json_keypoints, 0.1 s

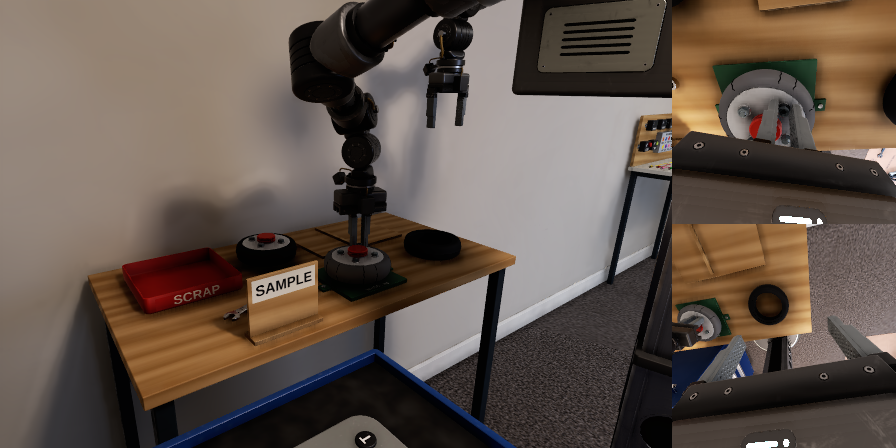R 440 -300 1170, 0 0 -100, -19 -98 0, 110. L 485 10 917, 0 0 -100, -52 -86 0, 16. Base. Camera -58 769 1255, 60 -74 -30, -78 -63 1
{"right": {"points": [440.4, -300.0, 1290.2, 452.5, -236.0, 1170.3, 428.1, -363.7, 1170.1]}, "left": {"points": [484.3, 9.9, 1036.8, 475.3, -5.6, 916.8, 494.1, 25.6, 916.8]}, "base": [0.0, 0.0, 0.000]}

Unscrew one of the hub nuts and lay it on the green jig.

{"right": {"points": [440.5, -300.1, 1290.1, 452.5, -236.1, 1170.2, 428.2, -363.8, 1170.0]}, "left": {"points": [483.5, 9.2, 1036.7, 463.6, -3.3, 916.7, 504.1, 21.5, 916.7]}, "base": [0.1, 0.0, 0.000]}
